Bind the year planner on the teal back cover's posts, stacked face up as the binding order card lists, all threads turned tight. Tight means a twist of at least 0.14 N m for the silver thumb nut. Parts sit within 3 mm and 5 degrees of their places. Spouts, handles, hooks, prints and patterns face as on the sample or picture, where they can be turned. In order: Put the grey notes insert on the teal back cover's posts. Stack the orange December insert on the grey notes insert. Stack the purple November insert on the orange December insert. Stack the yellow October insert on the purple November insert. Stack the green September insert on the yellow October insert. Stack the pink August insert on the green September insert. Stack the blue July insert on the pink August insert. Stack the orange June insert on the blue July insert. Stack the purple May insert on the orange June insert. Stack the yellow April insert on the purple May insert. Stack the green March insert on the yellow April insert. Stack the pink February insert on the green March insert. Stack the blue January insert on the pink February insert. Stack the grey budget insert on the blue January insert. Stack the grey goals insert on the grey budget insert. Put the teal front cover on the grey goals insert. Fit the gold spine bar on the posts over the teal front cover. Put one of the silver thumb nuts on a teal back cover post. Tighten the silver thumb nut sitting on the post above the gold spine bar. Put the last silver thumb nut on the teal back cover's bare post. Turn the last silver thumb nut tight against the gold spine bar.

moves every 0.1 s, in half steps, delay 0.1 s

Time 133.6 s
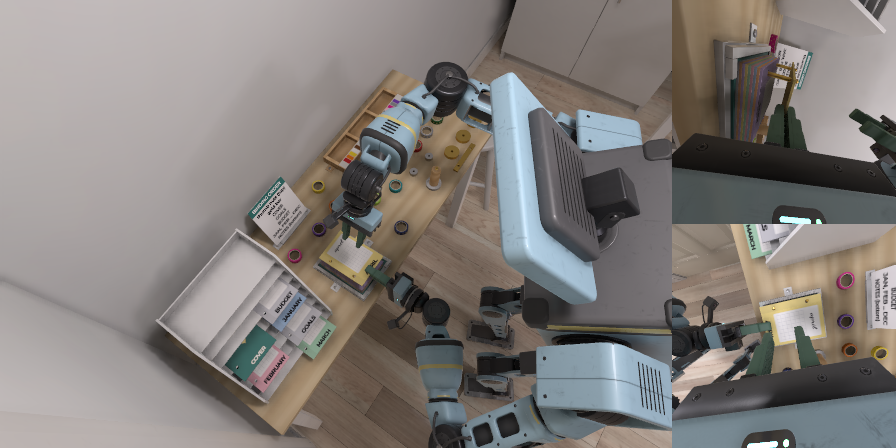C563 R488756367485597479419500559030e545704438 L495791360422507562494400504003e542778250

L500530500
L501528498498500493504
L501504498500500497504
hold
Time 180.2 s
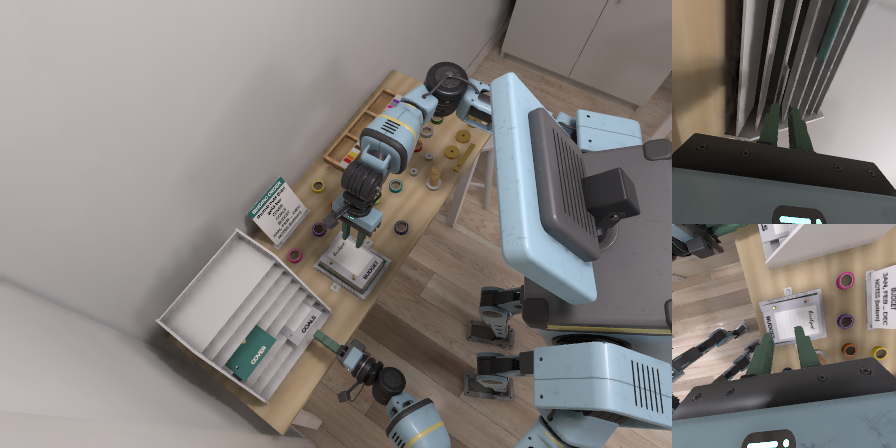C563 R488756367485597479419500559030e545704438 L460787315419500559500400499014e550767223

hold
hold
L490506510
L477510520
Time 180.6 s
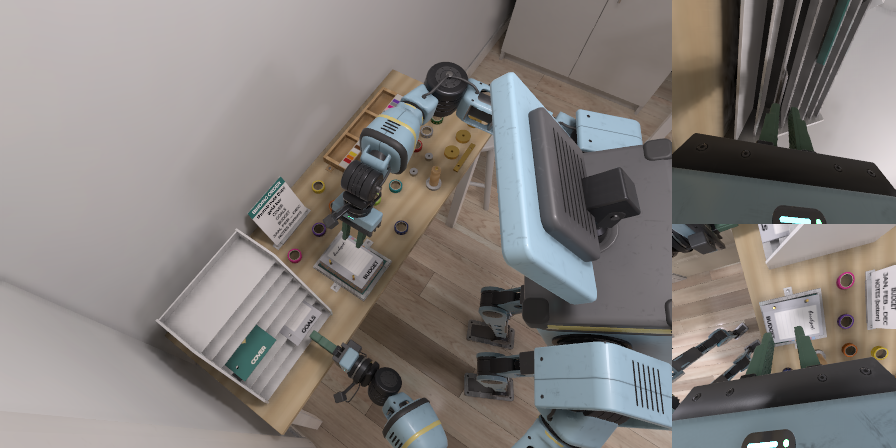C563 R488756367485597479419500559030e545704438 L459787315419500559500400499014e549767224

L469508524
L471502521
L483500512
hold
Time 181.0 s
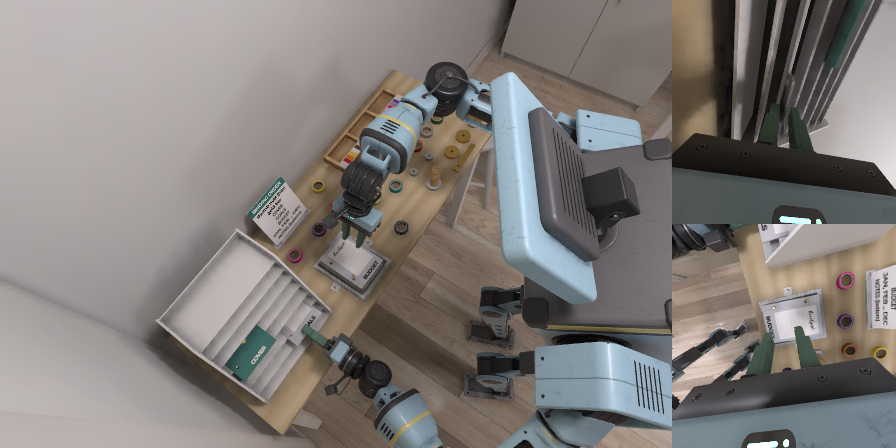C563 R488756367485597479419500559030e545704438 L453788320419500559500400499014e546770230

hold
L500500500500500500495
L500500500
hold
L500500500500500500497
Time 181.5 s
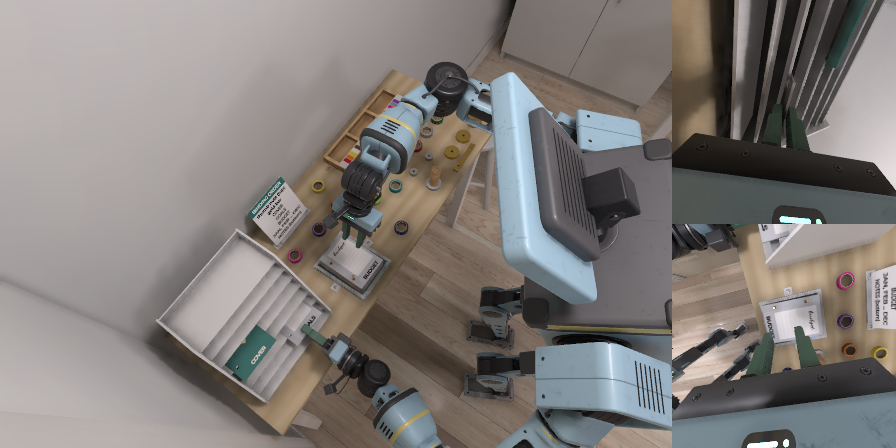C563 R488756367485597479419500559030e545704438 L453788320419500559500400499008e545770231

hold
L500500500500500500497
hold
hold
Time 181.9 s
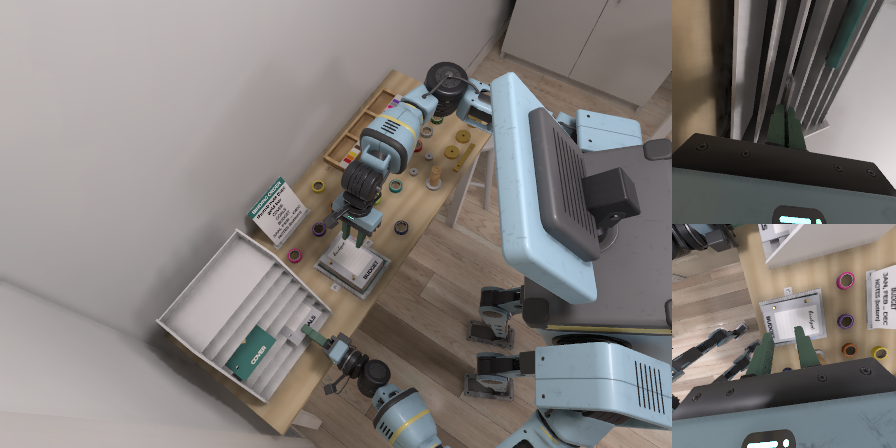C563 R488756367485597479419500559030e545704438 L453788320419500559500400499002e545770231

L501500498500500500504
L511498493
L522498485
L542498469
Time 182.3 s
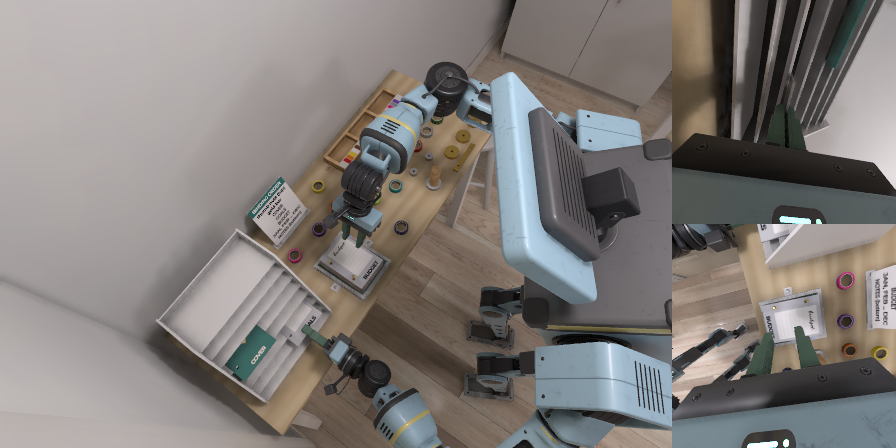C563 R488756367485597479419500559030e545704438 L453788319419500559500400500002e546770230

L559498457
L570496446
L580496441e550466433
L583496440e550458433
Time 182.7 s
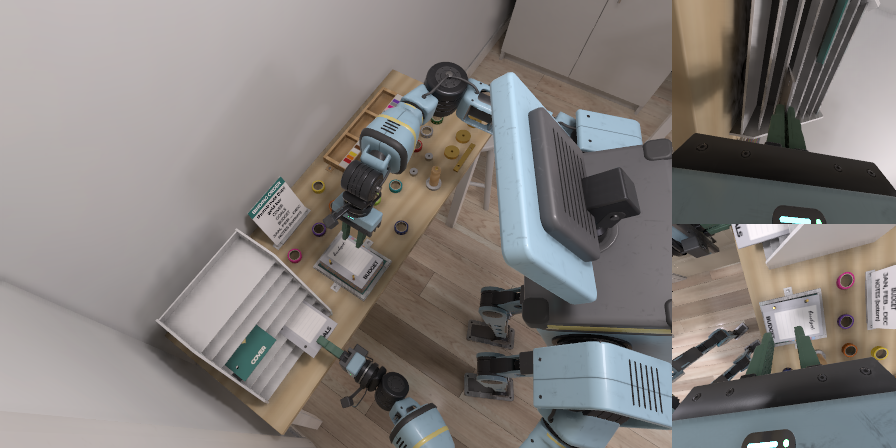C563 R488756367485597479419500559030e545704438 L465788311419500559499400500002e554766219

L584496444e550454440
L585494460
L589492481
L591492510
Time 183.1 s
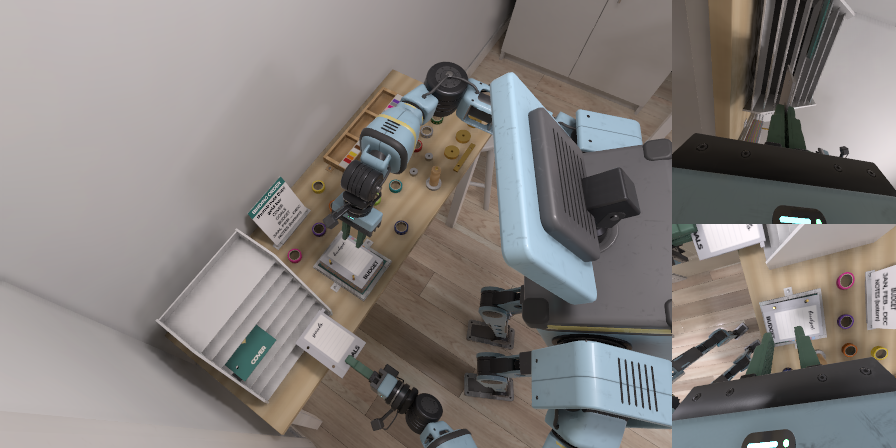C563 R488756367485597479419500559030e545704438 L483787299419500559499400500002e564757206

L590490535
L587490548
L581490556
L561492571e504556537
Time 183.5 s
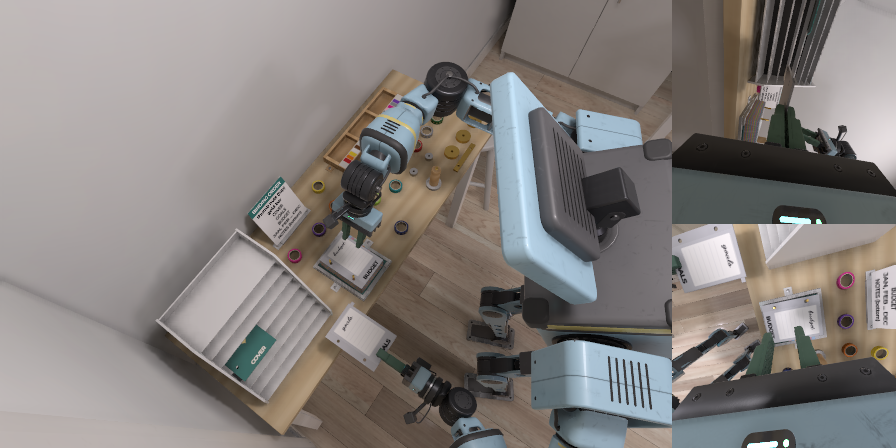C563 R488756367485597479419500559030e545704438 L503785305419500559500400500002e570757205

L537494585e492572555
L509498596e480578574
L486502599500500500500e472574585
L467504596
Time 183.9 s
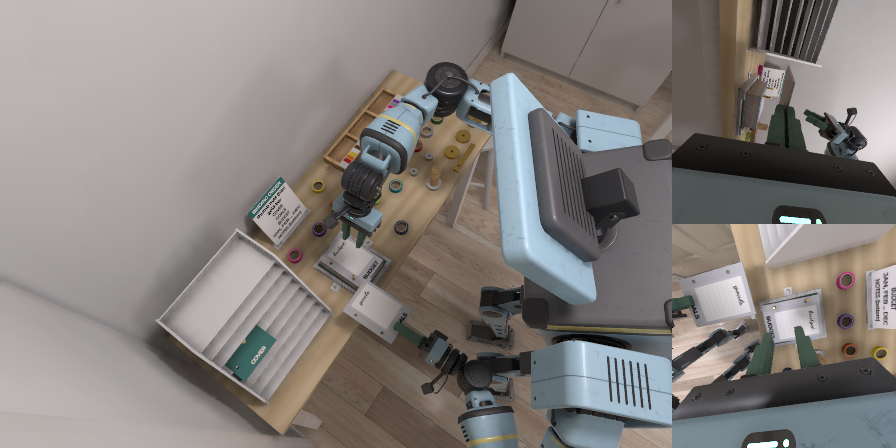C563 R488756367485597479419500559030e545704438 L512784322419500559500400499002e570772216

L457504593
L454504591
L455506589
L459506585
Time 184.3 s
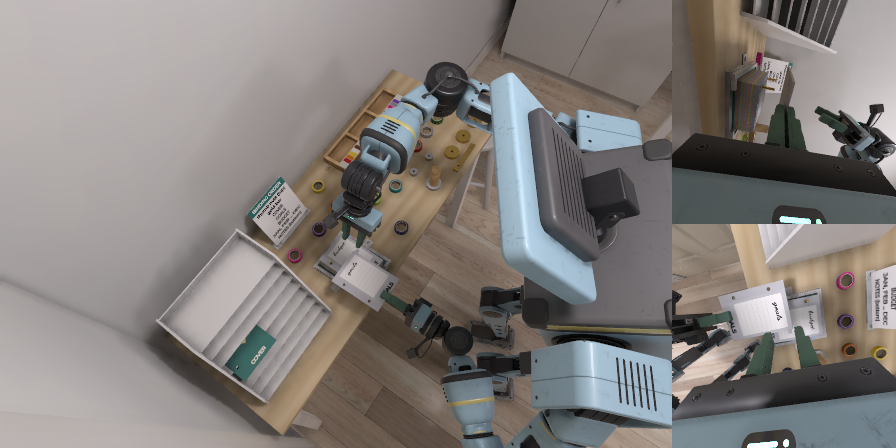C563 R488756367485597479419500559030e545704438 L503785343419499559500400499002e562784235

L465504574
L475504551
L484502530
L492504514
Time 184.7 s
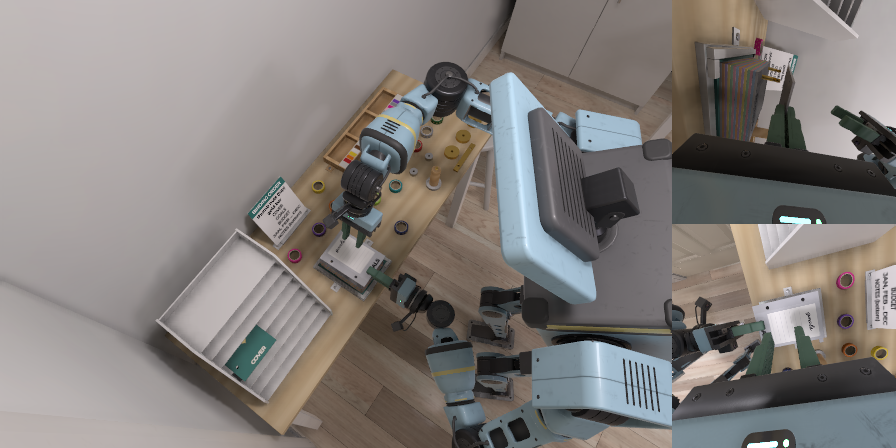C563 R488756367485597479419500559030e545704438 L496786359419499559500400500002e556788251

L498506503
L500506500
hold
hold
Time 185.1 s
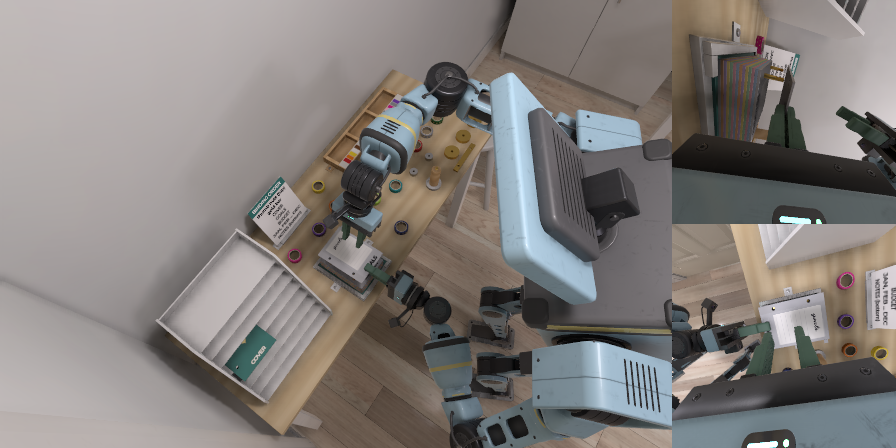C563 R488756367485597479419500559030e545704438 L495787361419500559500400500002e555788253

hold
L500502497
L500506497e495496496
L498514499
L498520499498500499500
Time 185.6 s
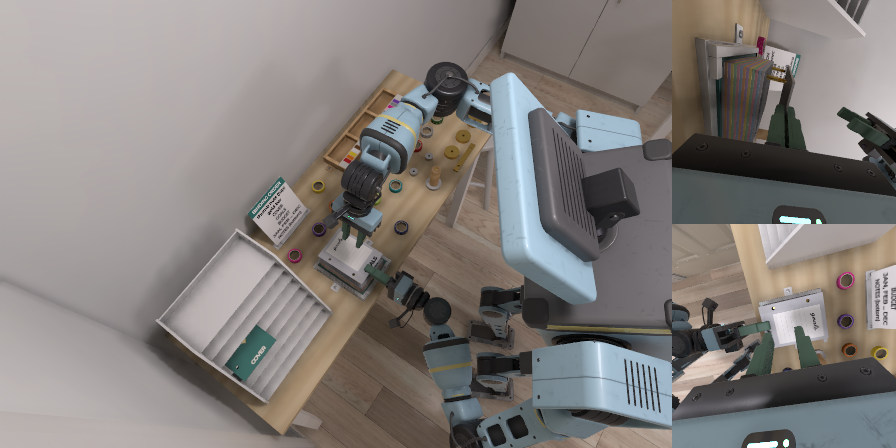C563 R488756367485597479419500559030e545704438 L495788360419499559500400500002e555788253

L500518500497500495500
L500512500495500491500
L500508500493502489500
L500506500493502492500
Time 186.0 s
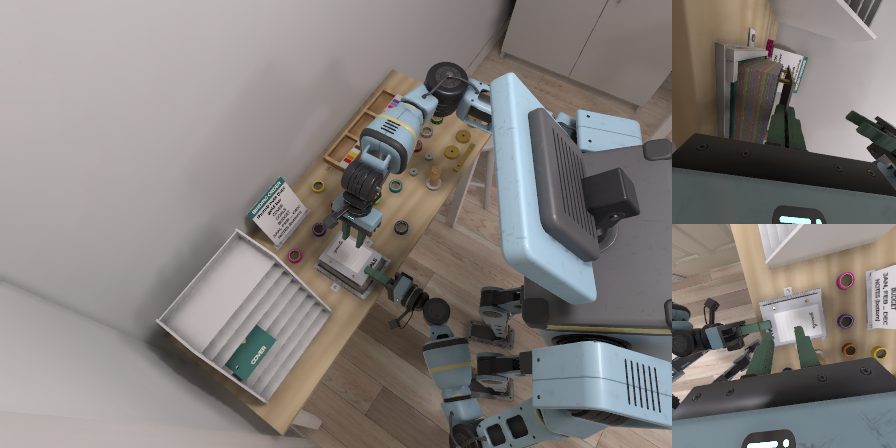C563 R488756367485597479419500559030e545704438 L495791360419505559495400503002e555788253

hold
hold
hold
L500500500500500500510
L500500500500500500507
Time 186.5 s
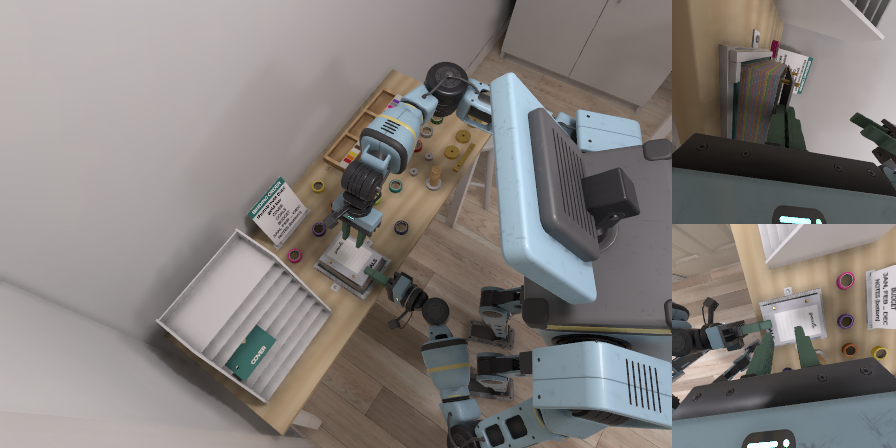C563 R488756367485597479419500559030e545704438 L495792360420508559493400505002e553787252

hold
hold
L505500497
L513500490
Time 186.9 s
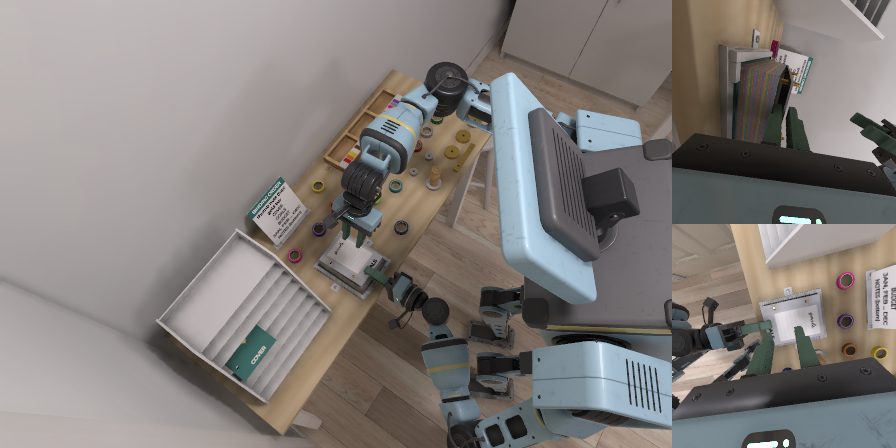C563 R488756367485597479419500559030e545704438 L495792360420509559493400505008e553787252

L524500479
L537500466
L527496455
L498492450
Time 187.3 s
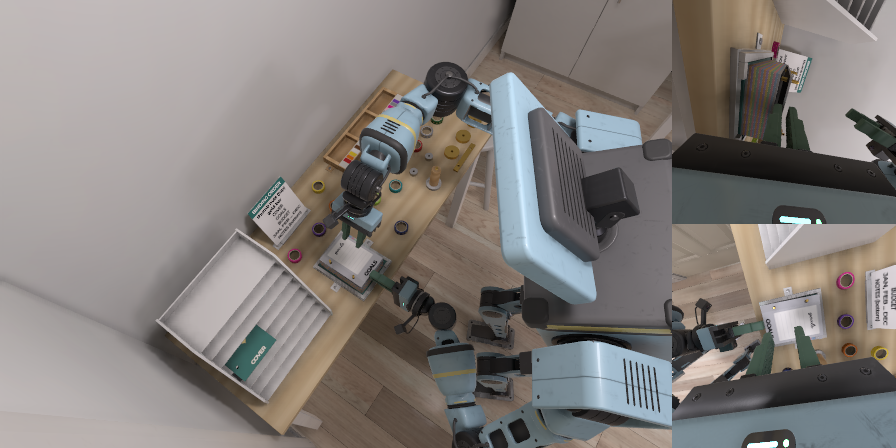C563 R488756367485597479419500559030e545704438 L500792356420509559493400505008e557787248

L465486444
L441482439502500501500
L428480436502500501506
L425480433502500504500
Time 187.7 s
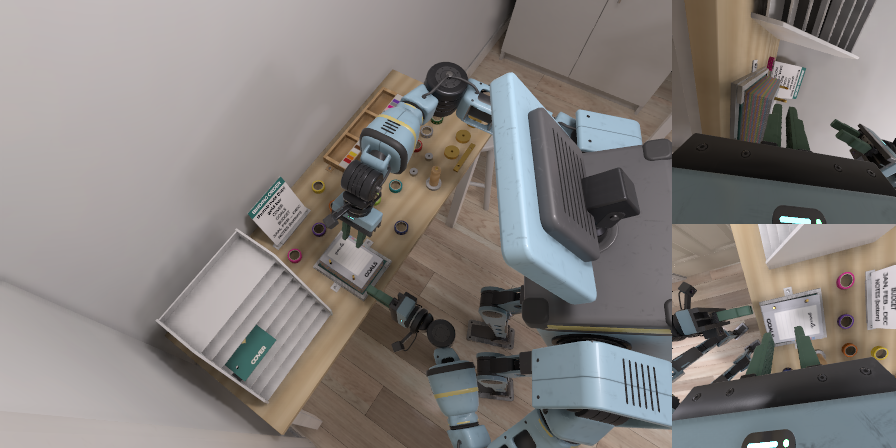C563 R488756367485597479419500559030e545704438 L494789344420508559493400505008e556781237

L425480433
L425478433503500502500
L426478432503500502500
L428480433502500504500
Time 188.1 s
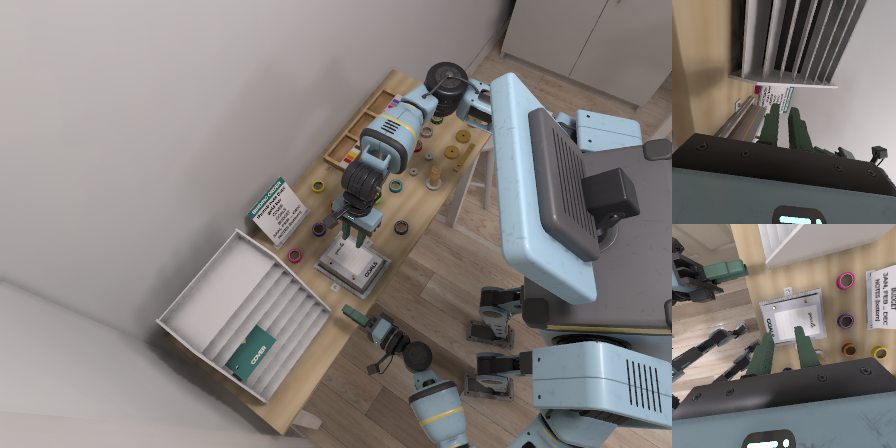C563 R488756367485597479419500559030e545704438 L478784329420506559495400503014e553773227

L425480433
L425480433500498503500
L426480432502498504500
L428480433503500502500
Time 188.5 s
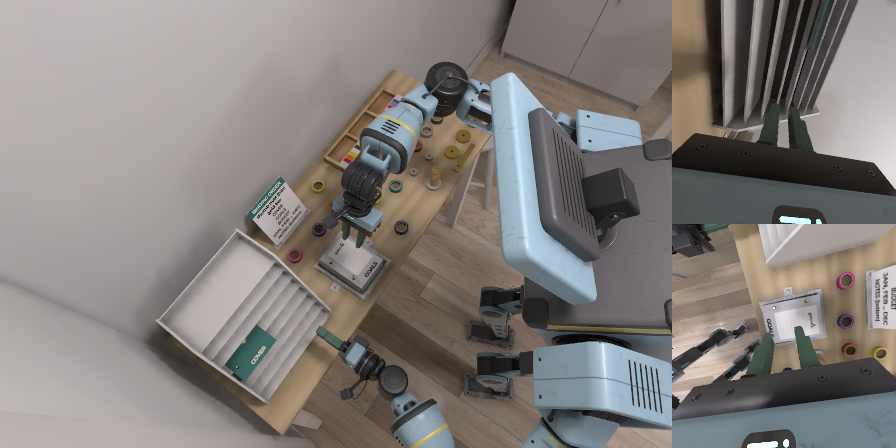C563 R488756367485597479419500559030e545704438 L462780315419503559497400502014e552767221

L425480433503500502500
L420480437502500504500
L422486444
L425490453
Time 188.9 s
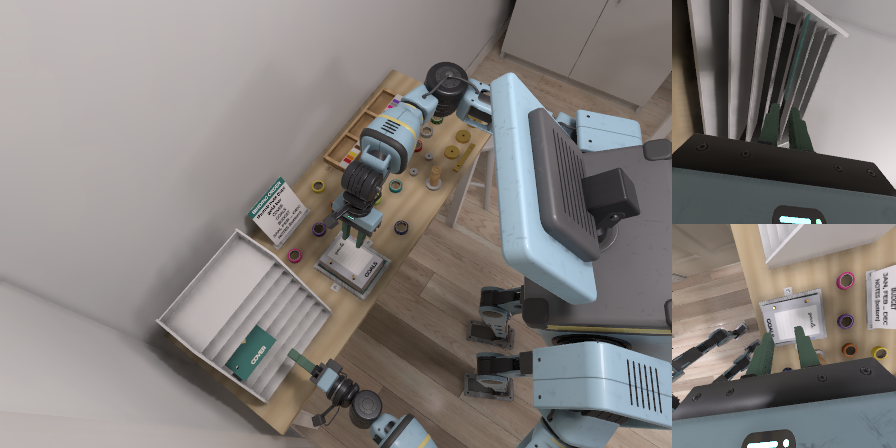C563 R488756367485597479419500559030e545704438 L445775300419500559500400500014e552769223

L438494469
L457496484
L476498491
hold
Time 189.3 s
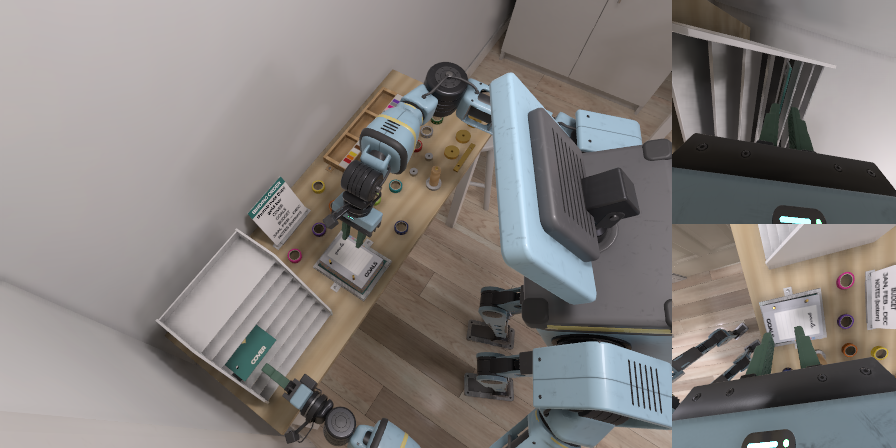C563 R488756367485597479419500559030e545704438 L432773293419500559500400500014e548773232

hold
hold
L487504510
L474508520
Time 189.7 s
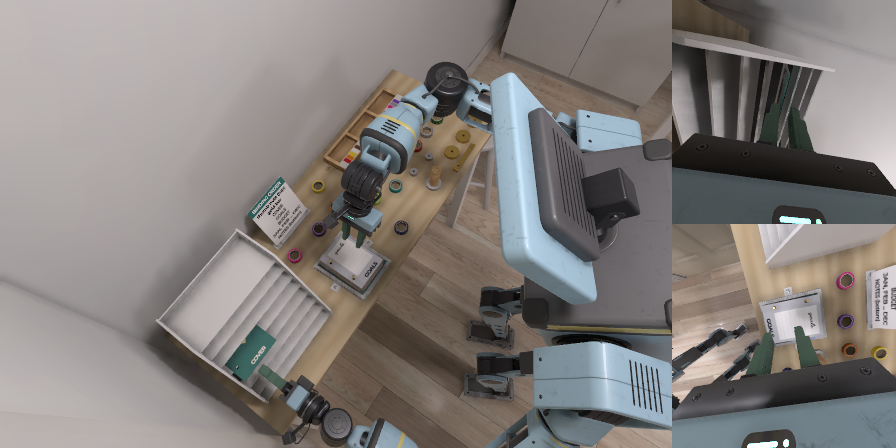C563 R488756367485597479419500559030e545704438 L431773293419500559500400500014e547773232

L469506524
L471502521
L483500512
hold
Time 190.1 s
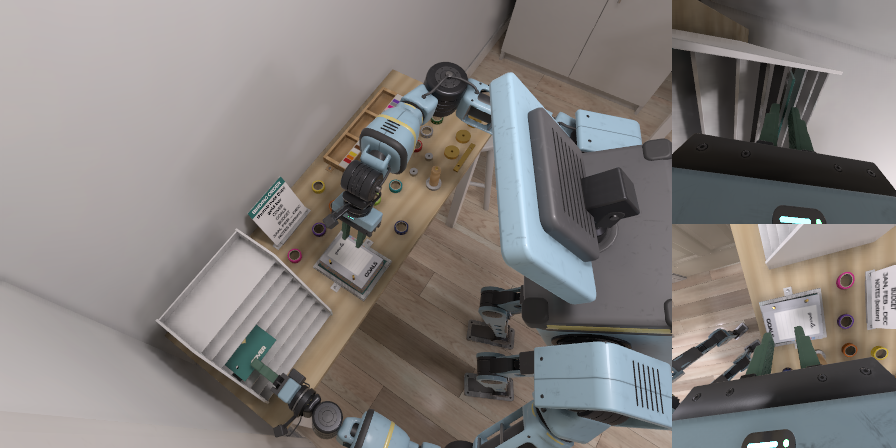C563 R488756367485597479419500559030e545704438 L425774297419500559500400500014e543774240

hold
L500500500500500500495
hold
L500500500500500500497
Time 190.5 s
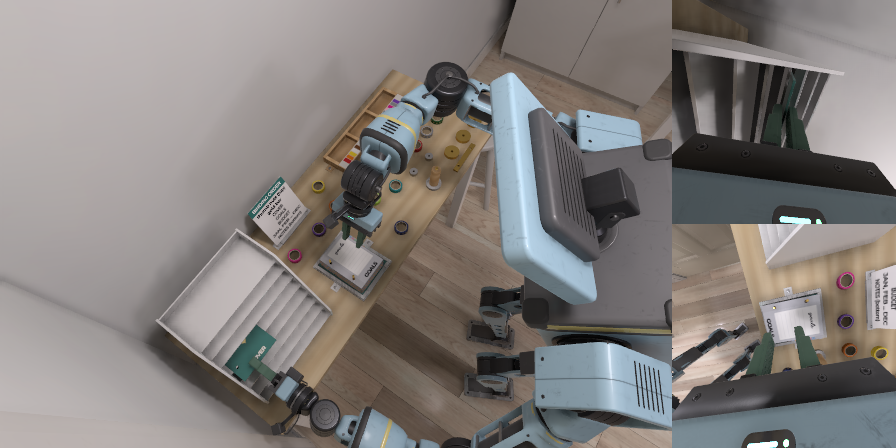C563 R488756367485597479419500559030e545704438 L425774298419500559500400500008e542774241

hold
L501500498500500500497
L511500493
L524498483
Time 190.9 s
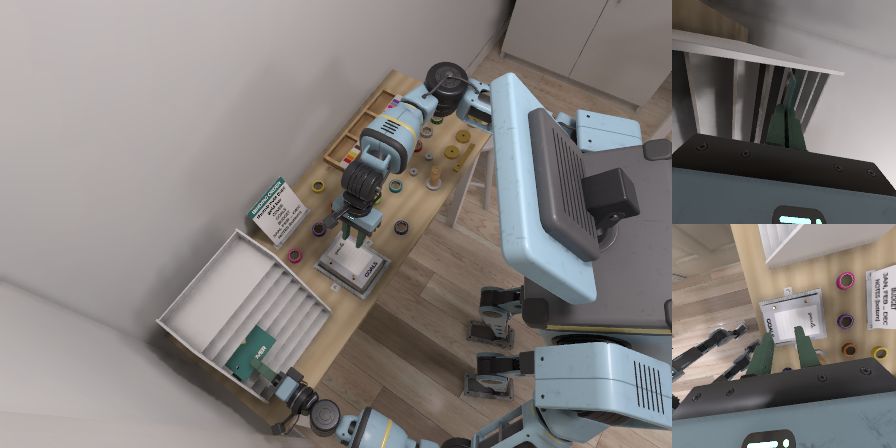C563 R488756367485597479419500559030e545704438 L425774297419500559500400500002e542774240

L544498466500500500504
L564496451
L579496442
L584494439
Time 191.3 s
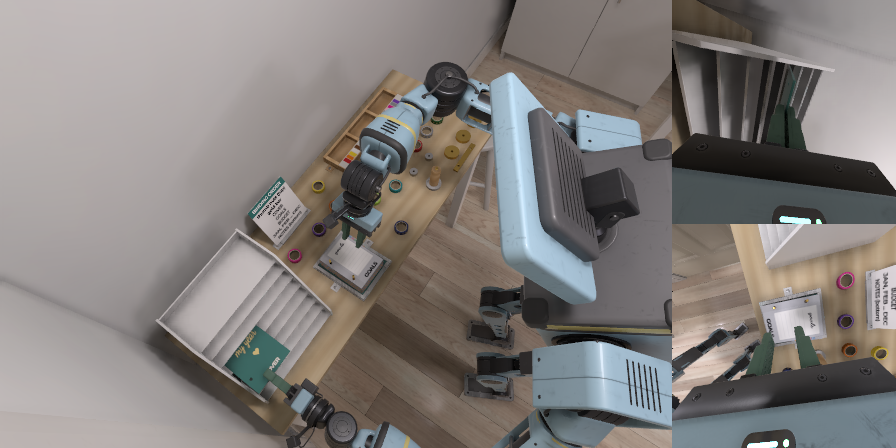C563 R488756367485597479419500559030e545704438 L436774289419500559499400500002e550773230

L585494440502500501500
L584494444
L579496471
L572496503
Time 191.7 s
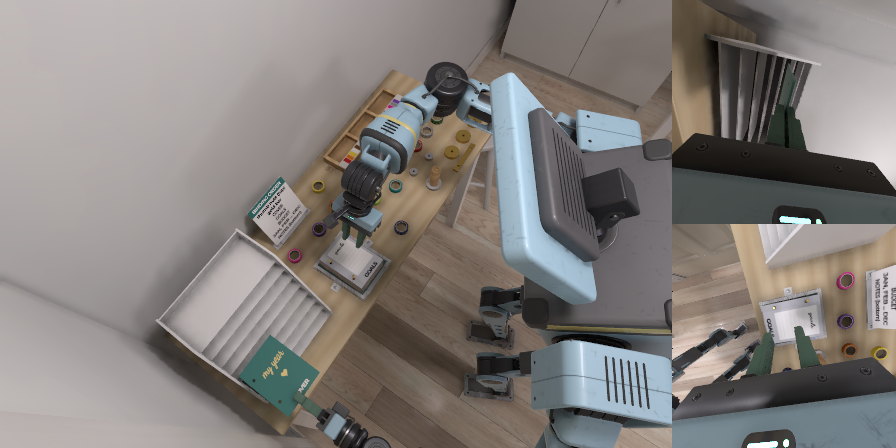C563 R488756367485597479419500559030e545704438 L454773277419500559500400500002e568773217

L566498542
L563500572e502466471
L564498586e483464476
L564498586e477476487
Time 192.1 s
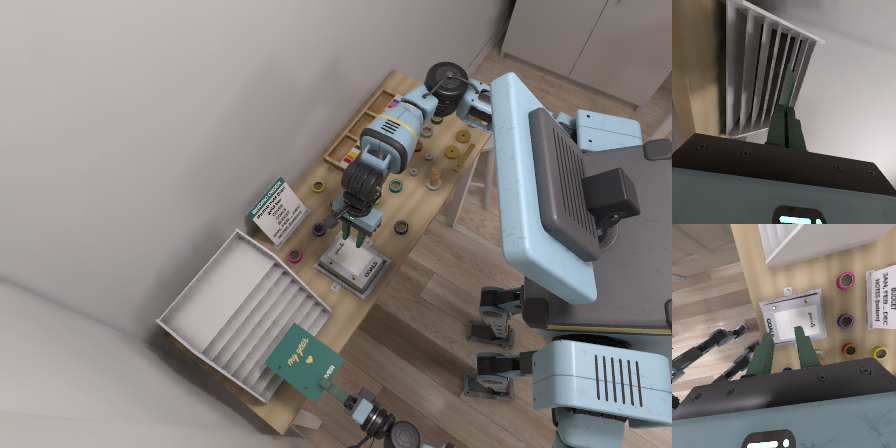C563 R488756367485597479419500559030e545704438 L468773288419500559500400500002e575768210

L566502585e479494501
L564500586e480510515
L563500588e483526528
L560502588e488540539
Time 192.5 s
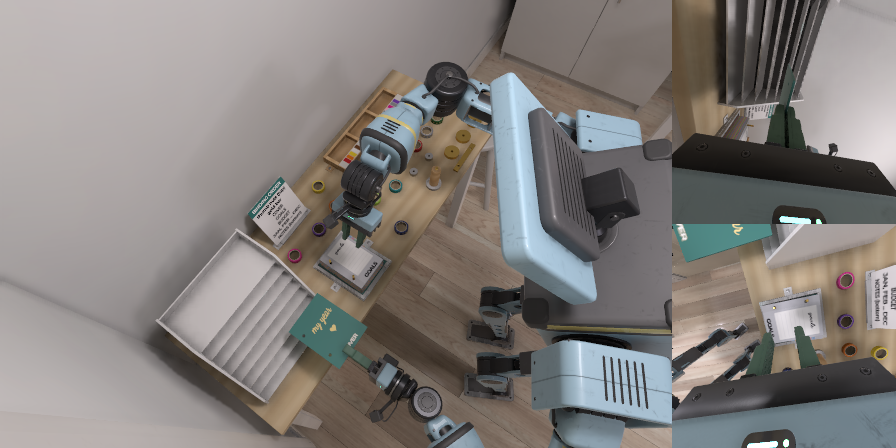C563 R488756367485597479419500559030e545704438 L483773306419500559500400500002e570766210

L555506589
L547510593
L536516600501500498500
L525522601
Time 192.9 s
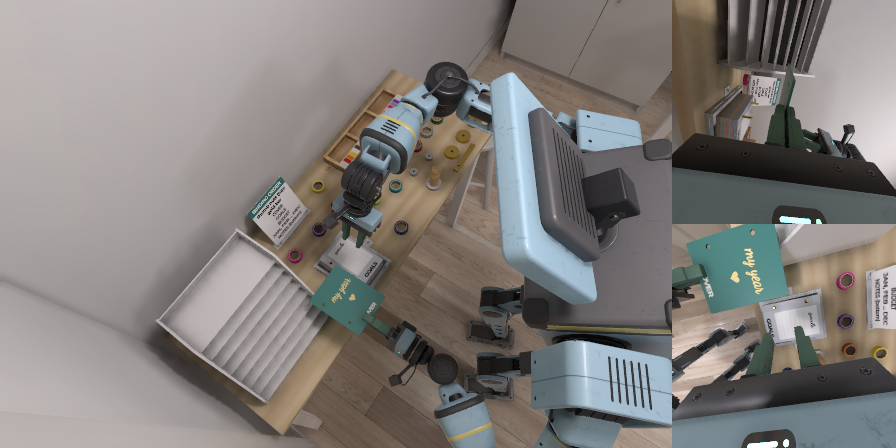C563 R488756367485597479419500559030e545704438 L494775326419499559500400500002e568776221

L515528601
L505532601
L497532594
L494530582
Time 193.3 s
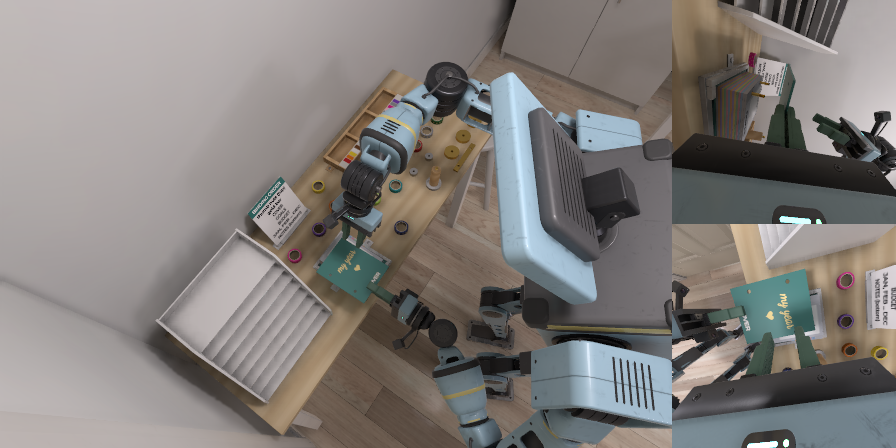C563 R488756367485597479419500559030e545704438 L496781348419499559500400499002e566788241

L496522560
L497514536
L498510516
L499508504
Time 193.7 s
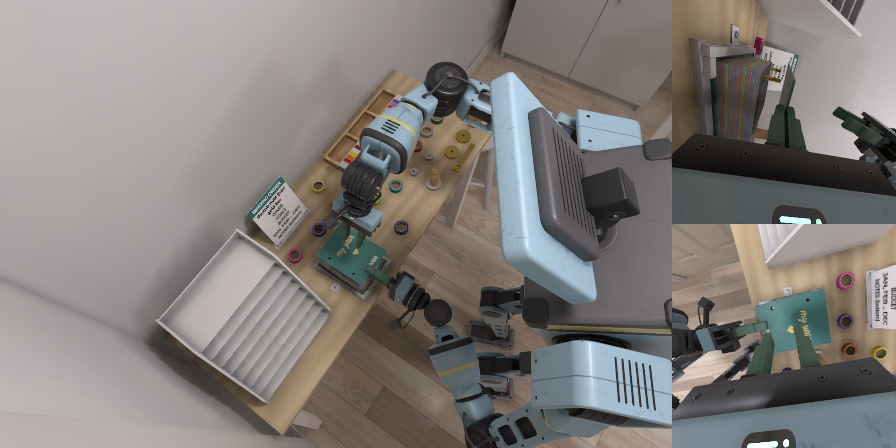C563 R488756367485597479419500559030e545704438 L495786360419500559500400499002e565793255

hold
L501502498
hold
hold
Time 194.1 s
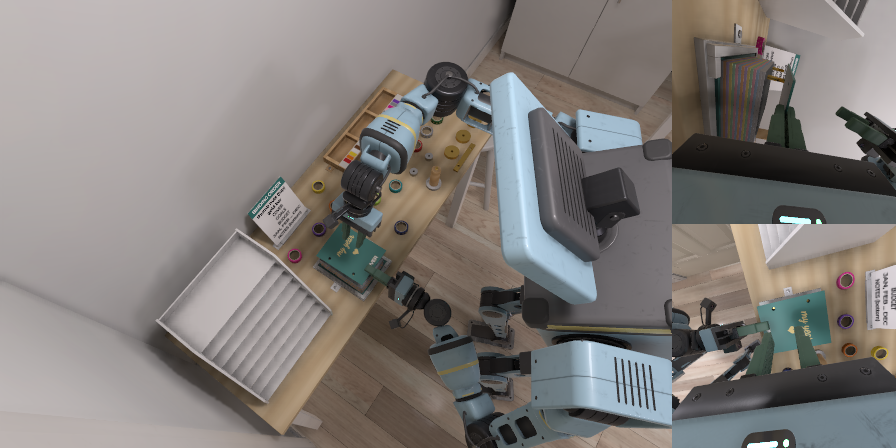C563 R488756367485597479419500559030e545704438 L495787360419500559500400499002e565793255

hold
L498502499
L498506496
L498514496
L500518500
L500516500497500495500
